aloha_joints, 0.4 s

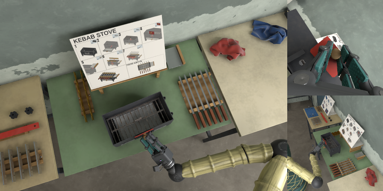R joints 77 65 72 141 -57 71 67, 624 -165 183, 89 28 37, -4 -73 68, 22. Torso joints 530. Base. Camera 540 -104 1221, 26 -13 -96, -43 -90 0
[1.337, 1.141, 1.259, 2.466, -0.987, 1.232, 1.176, 0.19, 0.530, 0.000, 0.000, 0.000]

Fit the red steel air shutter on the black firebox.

[1.317, 1.123, 1.248, 2.438, -1.019, 1.249, 1.198, 0.00, 0.530, 0.000, 0.000, 0.000]
